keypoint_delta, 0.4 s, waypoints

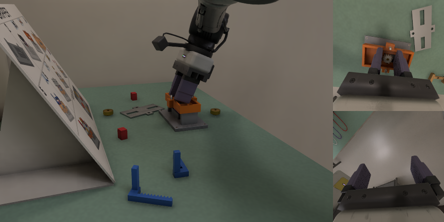R 413 -57 589, -12 99 -8, 15 10 98, 94. L 34 199 681, -36 93 -12, -30 1 95, 28. Base. Camera 264, 0 33 94, 100 -1 0

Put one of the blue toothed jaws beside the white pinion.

R500500500 L500485498497500508501501496
